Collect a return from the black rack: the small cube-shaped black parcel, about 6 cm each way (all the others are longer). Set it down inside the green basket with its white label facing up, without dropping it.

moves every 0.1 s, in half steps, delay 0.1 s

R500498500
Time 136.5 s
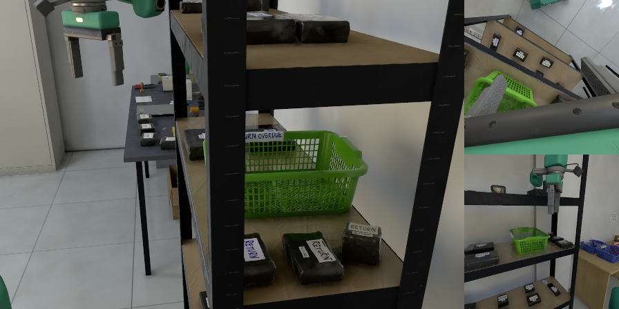C522 R433548467499600499417500556110e386474430

R500500500
R500508500e500510500
R499516498e500520500
R499526498e499530498
R500534500e500536500
R500542500e500542500
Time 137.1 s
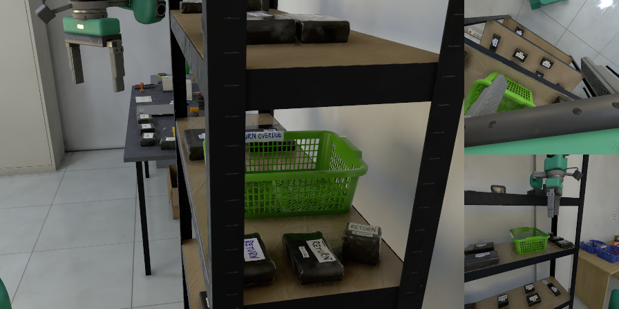C522 R433552467499600499417500556110e386478430

R500548500e500544500
R499546498e500542500
R499542498e500540500
R500534500e499538498
R500534500e500538500
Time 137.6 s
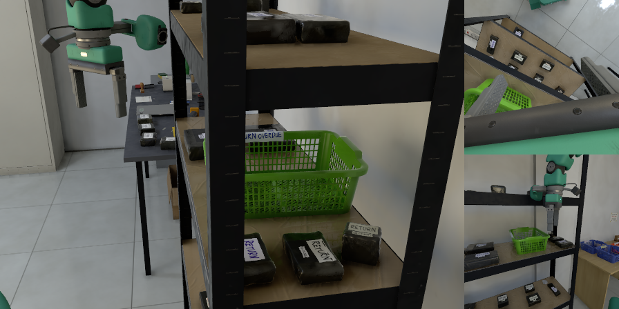C522 R433564467499600499417500556110e386489430

R499536498e500540500
R499538498e499540498
R500536500e500540500
R498536501e500540500
R498538501e500540500
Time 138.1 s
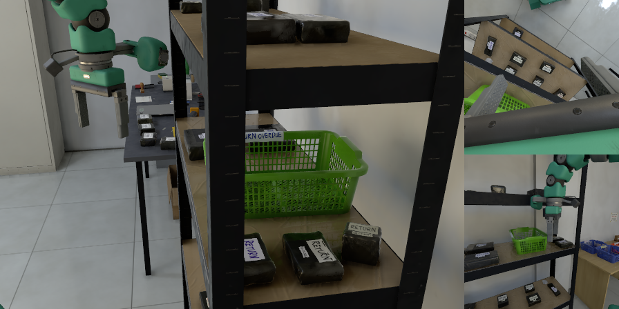C522 R433575467499600500417500556110e386500430

R499538498e500540500
R500536500e500540500
R500536500e500540500
R500538500e500540500
R499536498e500540500
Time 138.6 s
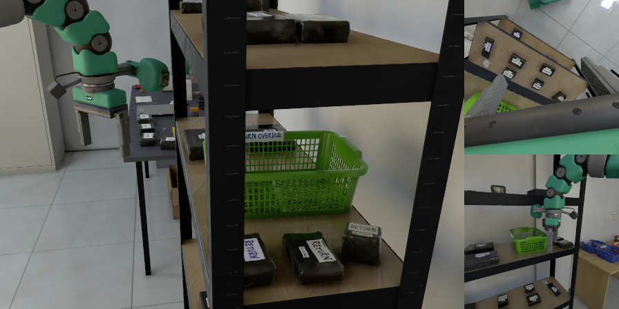C522 R433586467499600499417500556110e386511430

R499538498e500540500
R500536500e500540500
R500538500e500540500
R499538498e500540500
R499538498e500540500
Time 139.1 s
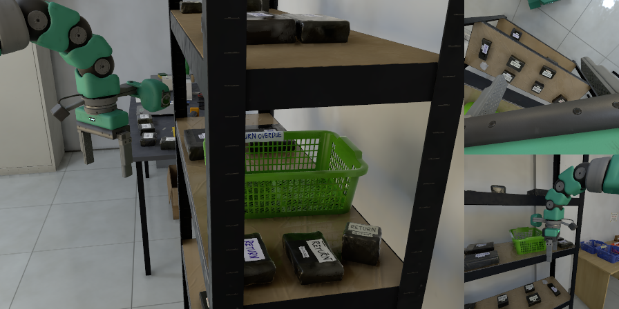C522 R433597467499600499417500556110e386522430

R500536500e500540500
R500536500e500540500
R500536500e500540500
R500532500e500540500
R500526500e498536501
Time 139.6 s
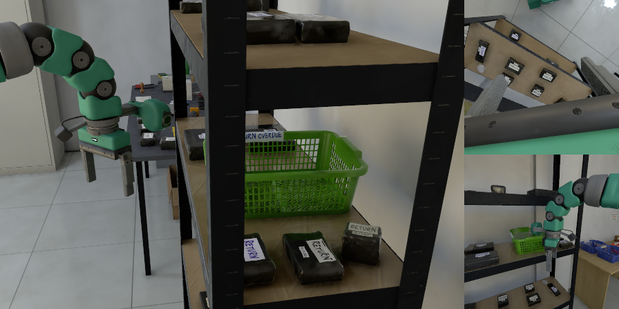C522 R433607467499600499417500556110e386532430

R499514498e498524501
R499506498
R500500500
hold
hold
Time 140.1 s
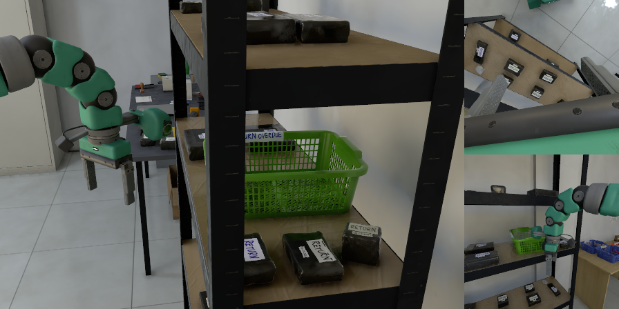C522 R433611467499600500417500556110e386538430

hold
R509496492501504497484
R520494483504510495500
R537490468506516491500
R552486459507522489500
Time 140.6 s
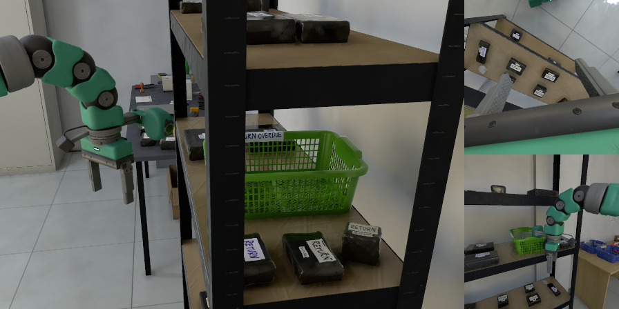C522 R435611465501600501419500559094e386538429

R563484450508528486500
R570484446509530485500
R573482443510530482500
R576480444511530479500
R576480444511530479500
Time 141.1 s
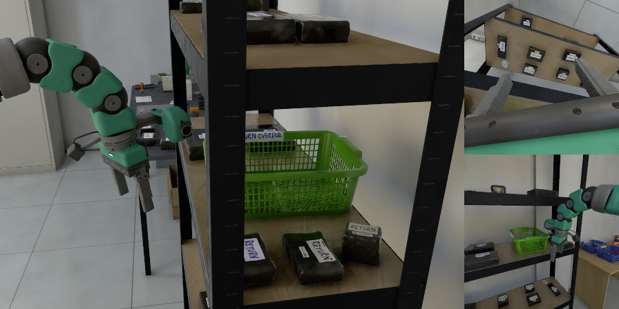C522 R452607452514599507436504577094e389538420

R578482443511530479500
R582482445511530479500
R583482447511530479500
R585482451510528478500
R581482455508526479500
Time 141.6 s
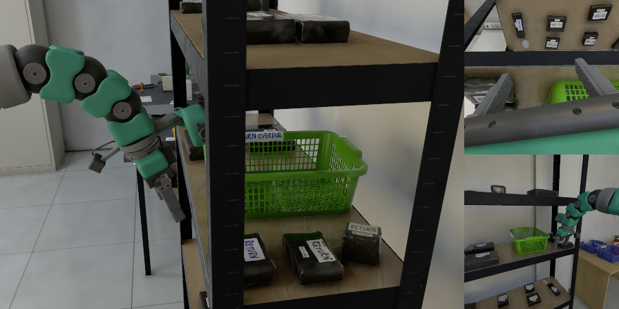C522 R474603438534593511461504592094e393539412

R579482461507524477500
R580486465505522478500
R582486469505522478500
R583488475505522478500
R585488481507522477500
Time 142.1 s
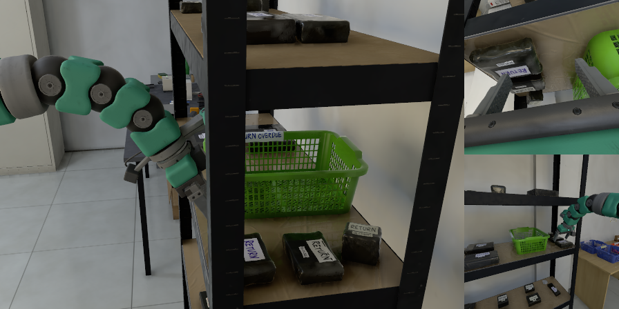C522 R495599427553585507483503599094e401541411

R588492486505522478500
R592492493503520477500
R593494499503520477500
R596498500503520477500
R591502503501518483500
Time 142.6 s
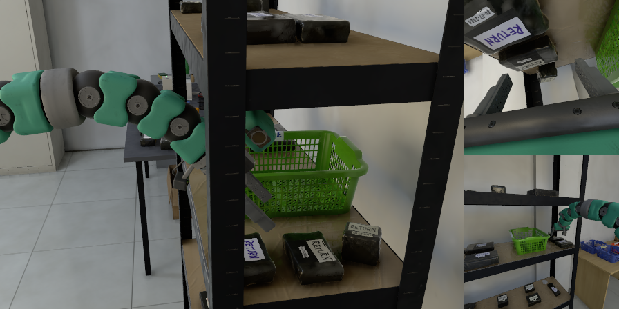C522 R520597423568573498503500600094e414546417

R582508504501516486500
R571510506500514488500
R551506504500510493500
R534510502501506497500
R516500500
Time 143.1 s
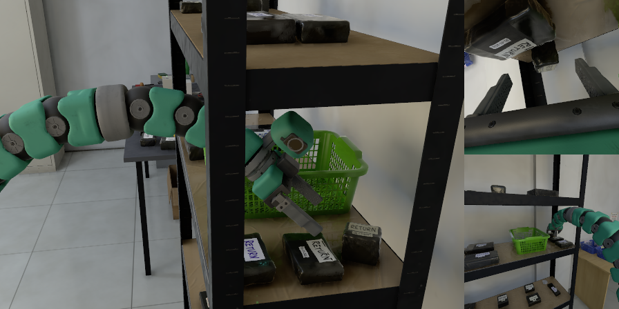C522 R540599424574566488517498598094e430554426

hold
R501498502499500498500
hold
hold
R508502498500502500500
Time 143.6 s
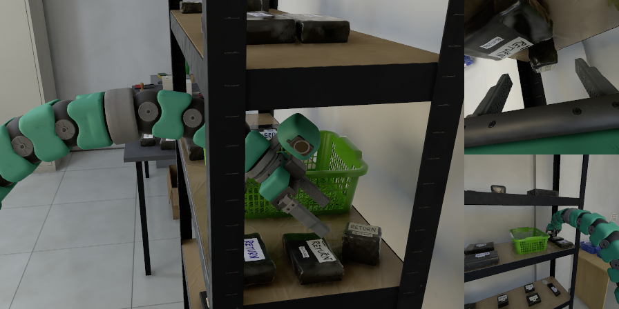C522 R542600424575565487519498598094e432556427

R521510496500506500500
R540520497499510498500
R553524495497512499500
R558528491498514501500
R552532489500514500500
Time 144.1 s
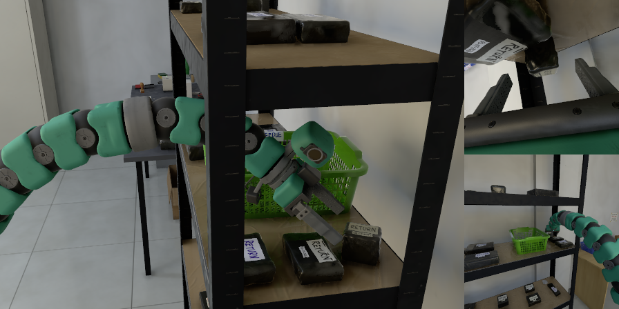C522 R550603423574564481525499597094e441562429

R544530492500510500500
R531530490
R520518490500502500500
R510514494500502500500
hold
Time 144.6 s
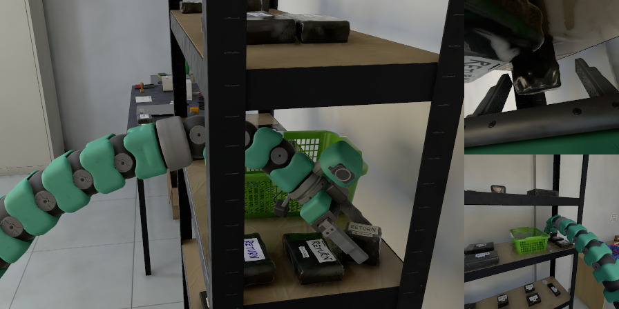C522 R561612421572565476532500595094e454572430

hold
hold
R499498498
hold
R499496498
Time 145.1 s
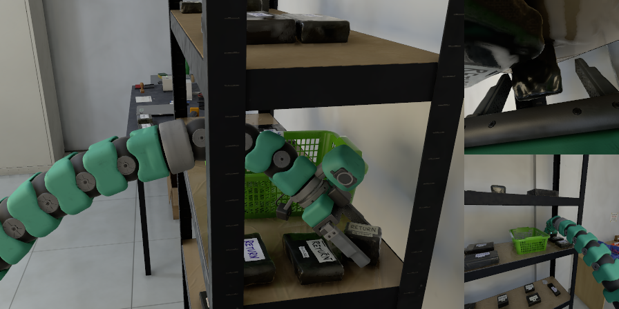C522 R561613420571565475533500594094e454573430

R499496498
hold
hold
R499498498500500500460
R499498498500500500460
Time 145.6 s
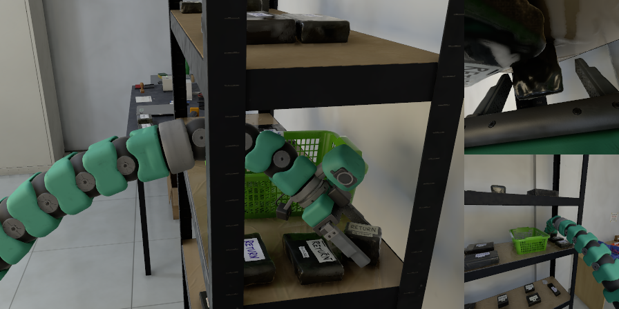C522 R561613420571565475533500594094e454573430

R499496498500500500460
hold
R500498500
hold
R499494503
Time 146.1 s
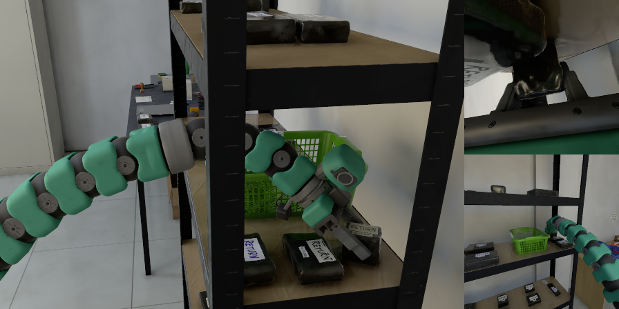C522 R561612420571565475533500594050e454573430

R500486504501496497500
R504474507500492493500
R504464507499490491500
R504464510502490492500
R504470507502492492500
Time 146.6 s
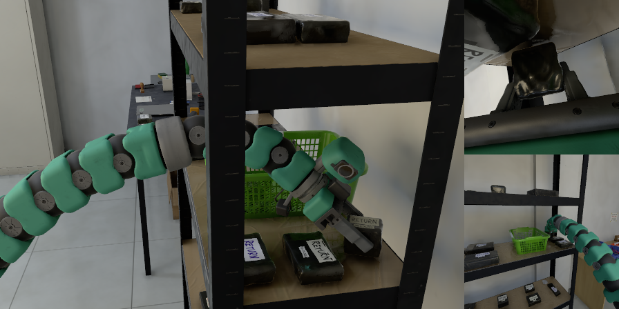C522 R562608422575563479528499596050e453571429

R504482502
R501492502
hold
hold
hold
